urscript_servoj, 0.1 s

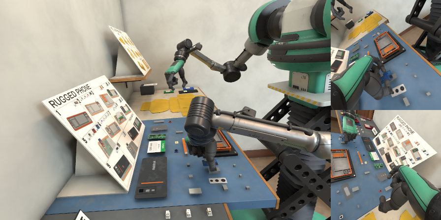R joints 23 39 -7 116 66 -89 -9, 450 -200 168, -11 11 -99, 74 67 -1, 36, tips 15 12 111, 15 82 113, 6 43 74, -10 41 66, -21 39 60. L joints 19 32 -14 97 73 -98 -65, 395 194 27, -15 1 -99, 2 100 1, 12, tips 17 -27 107, 18 -66 108, 6 -44 66, -10 -41 60, -21 -41 53. Torso joints 286. Base. Camera 500 627 349, 2 -95 -32, -100 0 -8
servoj([0.4021, 0.6832, -0.1143, 2.0178, 1.1492, -1.5470, -0.1606]) # right
rq_move(160) # right
set_thumb([0.015, 0.012, 0.111]) # right
set_index([0.015, 0.082, 0.113]) # right
set_middle([0.006, 0.043, 0.074]) # right
set_ring([-0.010, 0.041, 0.066]) # right
set_little([-0.021, 0.039, 0.060]) # right
servoj([0.3377, 0.5657, -0.2524, 1.6958, 1.2759, -1.7039, -1.1349]) # left
rq_move(222) # left
set_thumb([0.017, -0.027, 0.107]) # left
set_index([0.018, -0.066, 0.108]) # left
set_middle([0.006, -0.044, 0.066]) # left
set_ring([-0.010, -0.041, 0.060]) # left
set_little([-0.021, -0.041, 0.053]) # left
set_torso([0.286])
set_base([0.000, 0.000, 0.0000])

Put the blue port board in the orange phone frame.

rq_move(159) # right
set_thumb([0.015, 0.012, 0.112]) # right
set_ring([-0.010, 0.040, 0.065]) # right
servoj([0.3370, 0.5633, -0.2545, 1.7090, 1.2750, -1.7059, -1.1214]) # left
rq_move(255) # left
set_thumb([0.017, -0.029, 0.105]) # left
set_index([0.018, -0.062, 0.106]) # left
set_ring([-0.010, -0.041, 0.059]) # left
set_base([0.000, 0.000, -0.0001])
